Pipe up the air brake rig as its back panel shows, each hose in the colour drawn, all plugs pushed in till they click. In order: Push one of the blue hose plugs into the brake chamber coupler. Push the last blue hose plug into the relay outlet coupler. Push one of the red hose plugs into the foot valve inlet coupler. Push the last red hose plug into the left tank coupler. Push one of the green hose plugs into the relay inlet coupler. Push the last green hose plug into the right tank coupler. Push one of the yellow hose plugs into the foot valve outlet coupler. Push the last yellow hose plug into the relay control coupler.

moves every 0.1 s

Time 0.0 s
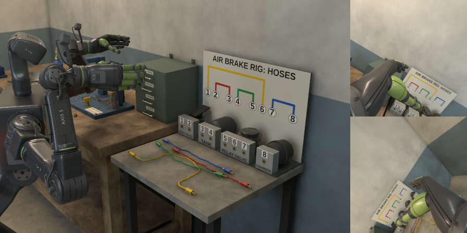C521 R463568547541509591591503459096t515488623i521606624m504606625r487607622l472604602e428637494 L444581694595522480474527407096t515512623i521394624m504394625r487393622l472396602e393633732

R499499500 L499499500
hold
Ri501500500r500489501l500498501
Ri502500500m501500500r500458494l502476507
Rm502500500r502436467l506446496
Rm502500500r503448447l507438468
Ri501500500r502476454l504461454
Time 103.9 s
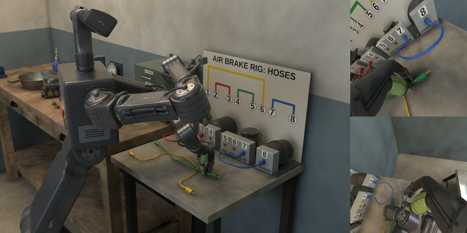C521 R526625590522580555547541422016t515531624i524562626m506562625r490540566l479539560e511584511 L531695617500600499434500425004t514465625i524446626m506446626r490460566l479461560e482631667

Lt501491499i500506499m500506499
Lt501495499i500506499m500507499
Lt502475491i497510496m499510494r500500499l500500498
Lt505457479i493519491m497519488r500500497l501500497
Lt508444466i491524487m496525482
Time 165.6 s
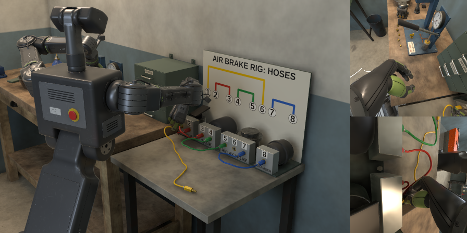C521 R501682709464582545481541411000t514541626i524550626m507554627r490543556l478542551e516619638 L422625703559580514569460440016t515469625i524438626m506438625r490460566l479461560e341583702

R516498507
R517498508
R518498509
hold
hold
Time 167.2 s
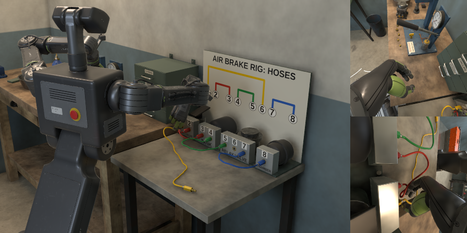C521 R503677705467582547480542412022t517527624i522564624m506563625r490542564l478540558e522617633 L422625704559580514569460440016t515469625i524438626m506438625r490460566l479461560e341583702

R506467475500494495500t499503501
R504463472500489492500t498505501i501502501r500499501l500499501
R502468474501487490500i501500501r500499501
R499473478502486489500
R497477480502485489500i501498501r500499501
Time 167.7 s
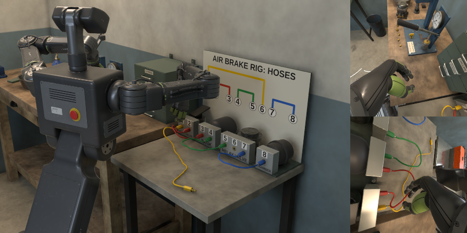C521 R504661692472586542507546411017t515531625i524566626m506562626r490541565l478539559e531606624 L422625704559580514569460440016t515469625i524438626m506438625r490460566l479461560e340583702

R496477481502485489500i500497500
R497477481503485489500
R497477480504485489500i499498499
R497477480504485489500
R497477480505485490500
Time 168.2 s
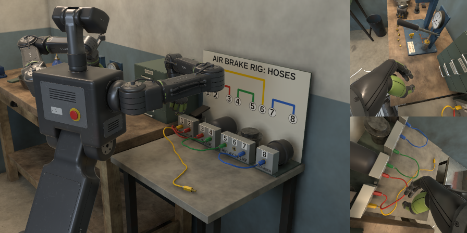C521 R503650683478589541538546420016t515531625i524562625m506562626r490540566l478539559e535597618 L422625704559580514569460440016t515469625i524438626m506438625r490460566l479461560e340583702

R497478480506485491500
R497478480506486491500e507484483
R497477480507485491500e506484483
R497477480507485491500e505480481
R498477479508485491500e505478477
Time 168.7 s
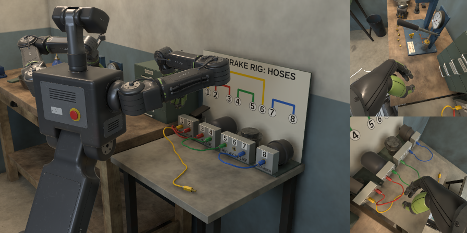C521 R501637672482586547569545443016t515531625i523562625m506562626r490540566l478539559e538588608 L422625704559580514569460440016t515469625i524438626m506438625r490460566l479461560e340583702

R498478479508486492500e505483476
R498478479508486493500
R498479480509486493500
R498482484508488495500
R498486488506491496500
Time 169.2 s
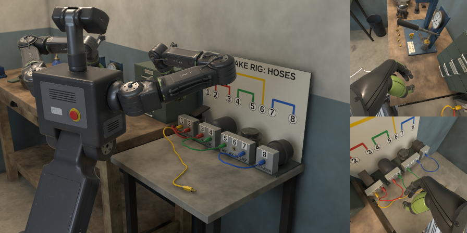C521 R500627662480581556585542469016t515531625i523562625m506562626r490540566l478539559e541583594 L422625704559580514569460440016t515469625i524438626m506438625r490460566l479461560e340583702

R499491492503494497500
R499495495502497499500
hold
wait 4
R499499499
hold
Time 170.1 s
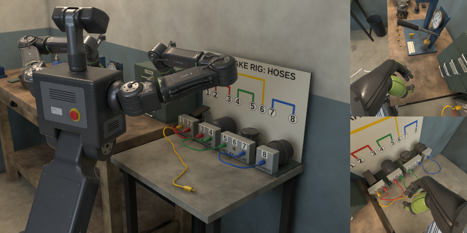C521 R500625661479580557587541474016t515531625i523562625m506562626r490540566l478539559e542583591 L422625704559580514569460440016t515469625i524438626m506438625r490460566l479461560e341583702

hold
hold
B500500495
B500500487
B500500478
B500500470
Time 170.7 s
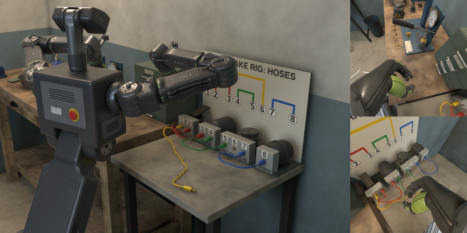C521 R502625657482580558586541470016t515531625i523562625m506562626r490540566l478539559e542583586 L427625703559580512566460437016t515469625i524438626m506438625r490460566l479461560e344583704

B500500462
B500500454
B500500447
B500500440
B500500435
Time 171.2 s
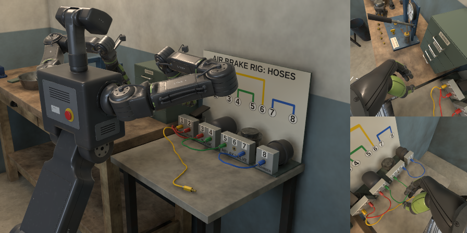C521 R513625638494580560578541453016t515531625i523562625m506562626r490540566l478539559e538583563 L448625698560580500553460425016t515469625i524438626m506438625r490460566l479461560e365583715

B500500430
B500500426
B500500423
B500500420
B500500419
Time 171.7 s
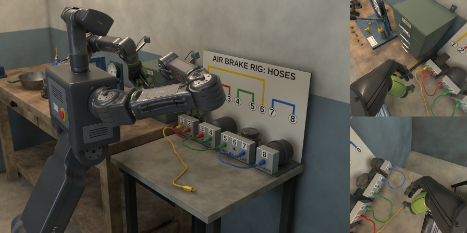C521 R521625608511579560562542433016t515531625i523562625m506562626r490540566l478539559e524583529 L476625684558580482529460413016t515469625i524438626m506438625r490460566l479461560e401583724

B500500418
B500500418
B500500420
B500500423
B500500425
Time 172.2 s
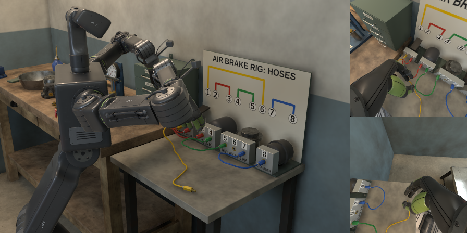C521 R520625578527579554541542419016t515531625i523562625m506562626r490540566l478539559e499583499 L498625664551580467504460409016t515469625i524438626m506438625r490460566l479461560e440583722

B500500430
B500500436
B500500441
B500500446
B500500453
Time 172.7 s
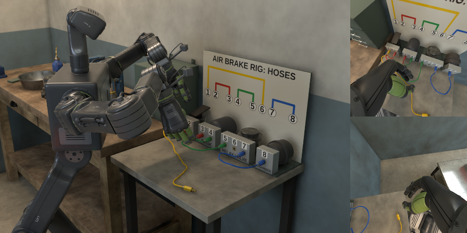C521 R512625551540579546519542411016t515531625i523562625m506562626r490540566l478539559e473583482 L513625640541580456481460410016t515469625i524438626m506438625r490460566l479461560e469583712

B500500462
B500500470
B500500478
B500500487
hold
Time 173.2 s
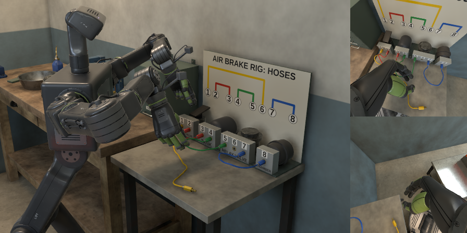C521 R507625543544579542511542410016t515531625i523562625m506562626r490540566l478539559e461583476 L516625631537580452473460412016t515469625i524438626m506438625r490460566l479461560e481583705

hold
L499501499 B500500500
L498509494502502502500
L496519487505504504500
L495529480508506506500
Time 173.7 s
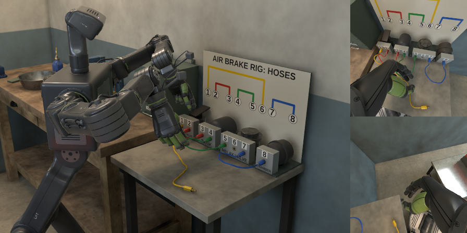C521 R507625543544580542511541410016t515531625i523562625m506562626r490540566l478539559e461583476 L515631627531583455471463412016t515469625i524438626m506438625r490460566l479461560e485584702

L494535476509507507500
L493538474510508507500
L493538475510508506500e526507460
L492538475511508506500e523498455
L492538475511507506500e522503453
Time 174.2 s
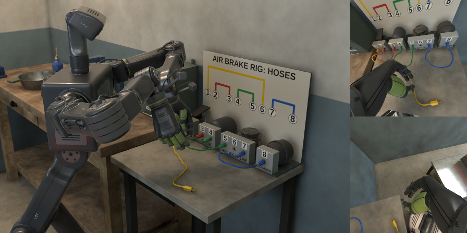C521 R508625543544580542511541410016t515531625i523562625m506562626r490540566l478539559e461583476 L511653614515594469462477411016t515469625i524438626m506438625r490460566l479461560e499586681

L492537475511507505500e520512453
L493539475511508505500e517520453
L493539475511508505500e513521453
L492538475511507504500
L492538474510507503500
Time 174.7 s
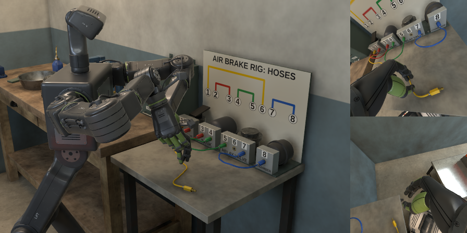C521 R508625543544580542511542410016t515531625i523562625m506562626r490540566l478539559e461582476 L507675600503599489451492413016t515469625i524438626m506438625r490460566l479461560e507596654

L492536474510507503500
L492530477508506502500
L493522482505503501500
L496513489502502500500
L498506495500501500500e499511496
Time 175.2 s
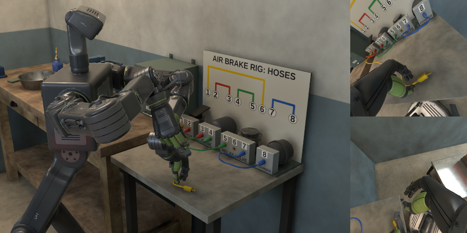C521 R507625542544579542511542410016t515531625i523562625m506562626r490540566l478539559e461582476 L504688591500600500445500417016t515469625i524438626m506438625r490460566l479461560e506607635

L498502499e500509502
hold
L500498501500500500500
hold
hold
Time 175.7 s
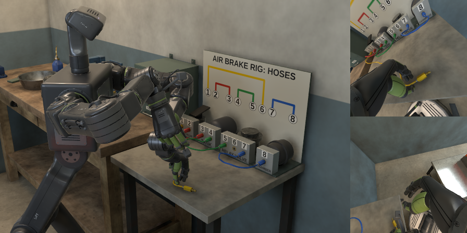C521 R507625543544579542511542410016t515531625i523562625m506562626r490540566l478539559e461583476 L504689590500600500444500417016t515469625i524438626m506438625r490460566l479461560e506609635

L499503503500499500500
L499507506500498499500
L499511506
L499512504500499500500
L499509502e499510501
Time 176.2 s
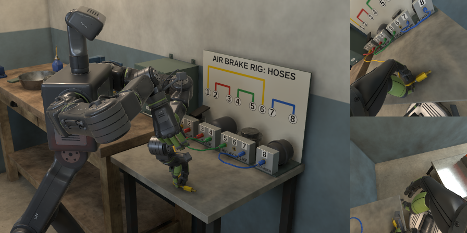C521 R507625543544579542511542410016t515531625i523562625m506562626r490540566l478539559e461583476 L504693592500600500446500416016t515469625i524438626m506438625r490460566l479461560e506612636

L499506501e499510502
L499503501e499508501
hold
hold
Lt500494500i500507500m500505500
hold
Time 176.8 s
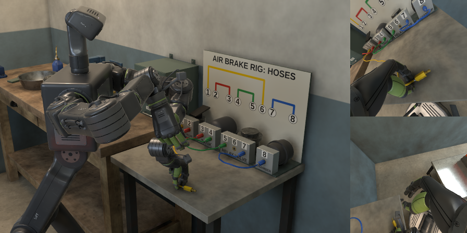C521 R507625543544579542511542410016t515531625i523562625m506562626r490540566l478539559e461583476 L504695592500600500446500416016t515469625i524438626m506438625r490460566l479461560e506615636

Li500507499m500505500
Lt500494500i499508499m500506500
Lt500495500i499507499m500505500
Lt500494500i499507499m500506500
Lt500498499i499504499m500507499
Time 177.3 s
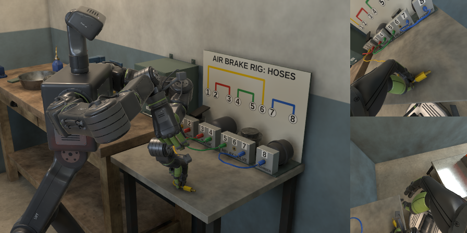C521 R507625543544579542511542410016t515531625i523562625m506562626r490540566l478539559e461583476 L504695592500600500446500416003t515463626i524446627m507445627r490460566l479461560e506615636

Li499503499m500508499
Lt500493498i499505499m499504498
Lt502474491i497513495m498510494r500500498l500500498
Lt505457479i494521490m497517488r500500497l500500497
Lt508448467i492527486m497525483
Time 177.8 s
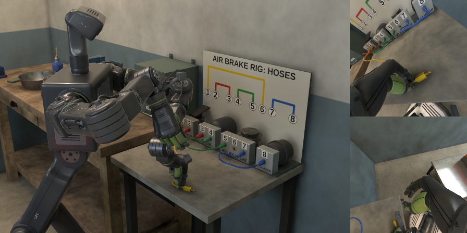C521 R507625543544579542511542410016t515531625i523562625m506562626r490540566l478539559e461583476 L504695592500600500446500416002t515464626i525447626m506447627r490460565l479461559e506615636

Lr500500497l501500497
Lt507449467r500500497
Li491528485l501499498
Lr500500497l500500498
Lt507449467l500500498
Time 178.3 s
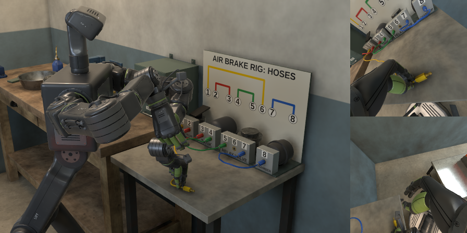C521 R507625543544579542511542410016t515531625i523562625m506562626r490540566l478539559e461583476 L504695592500600500446500416000t515462625i525447626m507448626r490460561l479460555e506615636

L500494503r500500497l500500498
L503482507500499500500l500499498
L506471512499495501500r500499498
L508465516497489502500l500499499
L508465518496485502500l500499499e504470523
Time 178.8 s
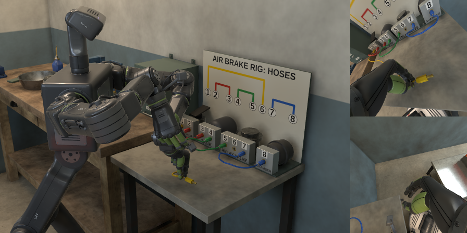C521 R507625543544579542511542410016t515531625i523562625m506562626r490540566l478539559e461583476 L506684596499600498453498412000t516462625i525447626m507448626r491459557l479460552e507608643

L508468517496484502500r499499499e501471520
L508471516496483503500l500499499e500478522
L508473515496483503500r499499499e498477520
L510477516496483502500r500498499e497474518
L511484519496483502500e495476519
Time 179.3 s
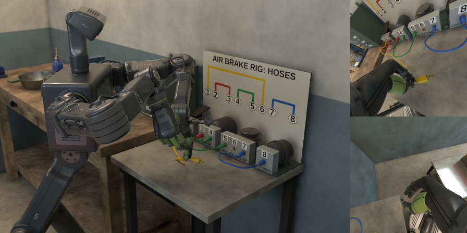C521 R507625543544580542511542410016t515531625i523562625m506562626r490540566l478539559e461583476 L511670604496599490484489402000t515462625i525447626m507448626r490458556l478458551e507594654

L514488521496483501500e495482522
L515496523496483501500
L517498524496483501500
L517500524495483500500
L517499523495484500500
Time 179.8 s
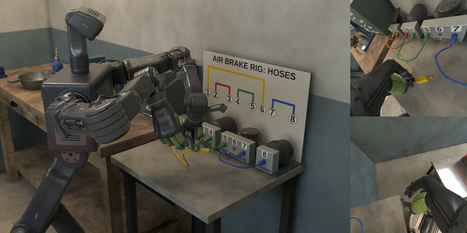C521 R508625543544579542511542410016t515531625i523562625m506562626r490540566l478539559e460583476 L521667615499598480516481403000t515462625i525447626m507448626r490457556l478458551e505590668

L518499524496484500500
L519499524496483499500
L519499523496483499500
L519498523495483499500
L520498523495483498500
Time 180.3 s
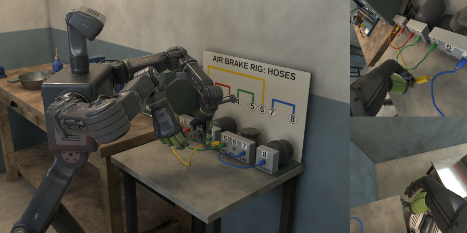C521 R507625543544579542511542410016t515531625i523562625m506562626r490540566l478539559e460583476 L531667626506596474542474413000t515462625i525448626m507449626r490457556l478458551e501593679

L521500523496483498500
L520503521496483498500
L517511516496483498500
L513523510497484497500
L510529505497486497500
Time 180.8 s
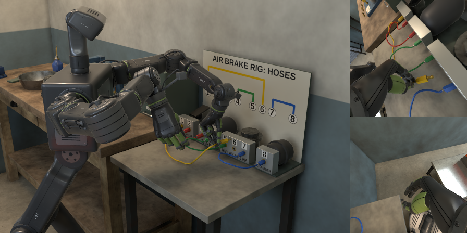C521 R507625543544579542511541410016t515531625i523562625m506562626r490540566l478539559e460583476 L543672636520593470568465436000t515462625i525448626m507448626r490457556l478458551e499598684

L506530502498489498500
L503524501498493499500
L501516501499496499500
L500508501
hold
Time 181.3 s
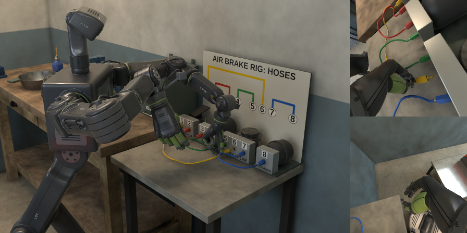C521 R508625543544580542511541410016t515531625i523562625m506562626r490540566l478539559e460583476 L546683637525592470575462446000t515462625i525447626m507448626r490457556l478458551e500604684

L499500500
hold
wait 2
L500499501500499500500
L502498501
L502498502500499500500
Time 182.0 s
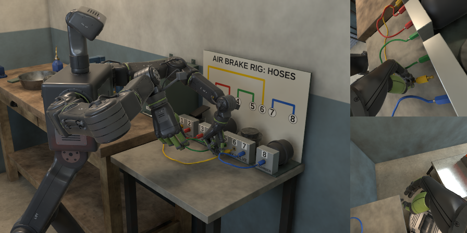C521 R507625543544579542511541410016t515531625i523562625m506562626r490540566l478539559e460583476 L546684637526592471575462446000t515462625i525447626m507448626r490457556l478458551e500604683

L502498502500498500500
L503498503
L503498502500498500500
L502498502500498500500
L502498502500498499500
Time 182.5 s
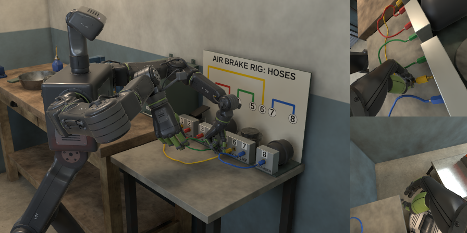C521 R507625543544580542511541410016t515531625i523562625m506562626r490540566l478539559e460583476 L548683638526592472577462449000t515462625i525447626m507448626r490457556l478458551e500605683

L503498503
L503498504
L503499504
L503499504
L503499504
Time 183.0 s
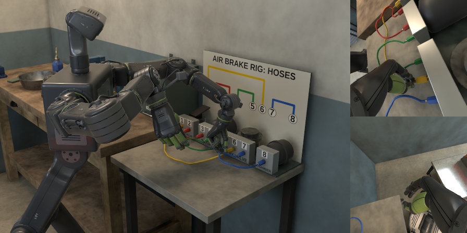C521 R507625543544579542511541410016t515531625i523562625m506562626r490540566l478539559e460583476 L550683640527592472577462450000t515462625i525447626m507448626r490457556l478458551e500605683

L504499505
L505499506
L506499507
L506499508m497524483
L505499508500499500500
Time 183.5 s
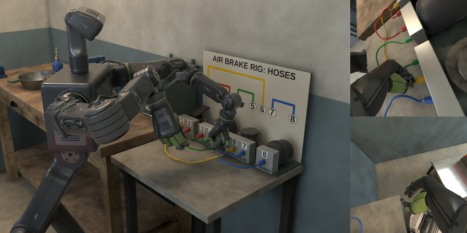C521 R507625542544579542511542410016t515531625i523562625m506562626r490540566l478539559e460583476 L552683641527592471577462449000t515462625i524447626m507448626r490457556l478458551e501605682

L506499508
L507498509t508449467
L507498510
L508499512
L509499513
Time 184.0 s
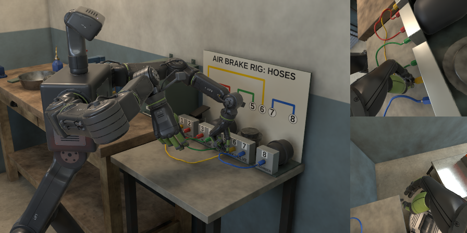C521 R507625542544579542511542410016t515531625i523562625m506562626r490540566l478539559e461583476 L553683642526592471578462450000t515462625i524447626m506448626r490457556l478458551e501606681

L510499514
L511498515
L512498516
L512498515
L513497516
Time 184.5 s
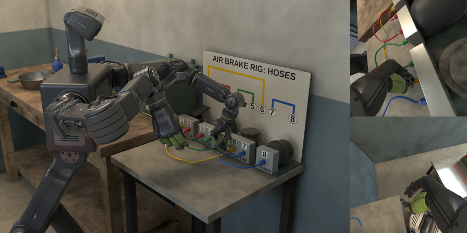C521 R507625542544579542511542410016t515531625i523562625m506562626r490540566l478539559e461583476 L554683643525592470578463449000t515461625i524447626m506448626r490457556l478458551e501606681

L513497516
hold
L501501502500500500500
hold
hold
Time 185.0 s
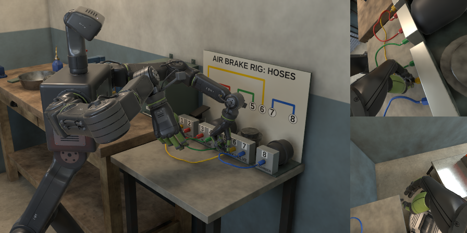C521 R507625543544579542511542410016t515531625i523562625m506562626r490540566l478539559e461583477 L553684643523592469578463449000t515461625i524447626m506449626r490457556l478458551e501607681

hold
hold
hold
L502499505t507453471i492525487m498521485r500500501l500500501
L499499503t504472487i496512495m499509493r500501502l501501503
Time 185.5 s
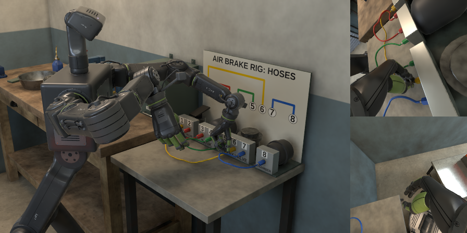C521 R507625542544579542511542410016t515531625i523562625m506562626r490540566l478539559e461583476 L553683642523592469578463449000t515461625i524447626m506449626r490457556l478458551e501606681

L498498502t501497497i499496498m500495498r500501505l501502507
L497498501t501507499i500488500m500489499r500502505l500502505
L497497501t501509499i500488499m501489500l500501503
L496493503t501509500i500493500m501491501r500500502l500500502
L493483504t500504500i500499499m500498500r500500502
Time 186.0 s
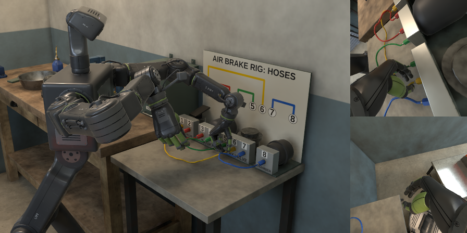C521 R508625543544580542511541410016t515531625i523562625m506562626r490540566l478539559e461583476 L552682643524592470578463449017t515469624i524436626m506437625r490459562l478461557e501605683

L489473504500501499500t500500501i500502500
L483464502502505498500m500502500r500500502l500500501
L479460500504510496500r500500502
L479464496505514494500t500499500
L481471493505516494500r500501501l501500501
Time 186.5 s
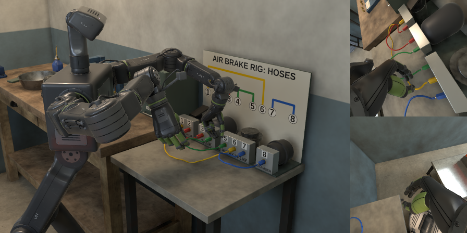C521 R507625543544579542511541410016t515531625i523562625m506562626r490540566l478539559e460583476 L544665643526592471568461437016t515469625i524438626m506438625r490459565l478460559e496595691

L482474492505516494500r500501501
L483475492505516493500e493481505
L482475491504516492500
L482475491503516492500
L482475492503516492500
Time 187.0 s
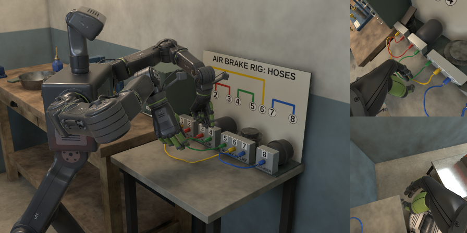C521 R508625543544580542511542410016t515531625i523562625m506562626r490540566l478539559e460583476 L536653639529591470543460419016t515468625i524438626m506438625r490460566l479461560e491586695

L482475493503516492500
L482475493502516492500
L483475493502515492500
L483476492501515492500
L482476492500516492500
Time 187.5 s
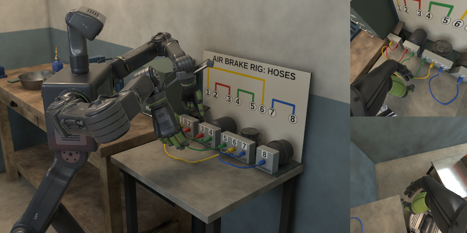C521 R507625543544579542511542410016t515531625i523562625m506562626r490540566l478539559e461583476 L526638635534587464507459409016t515468625i524438626m506438625r490460566l479461560e486580699

L482475493500516491500
L483476493500515491500
L485480494499513493500
L489484496499511495500
L493489497500507497500e493495504
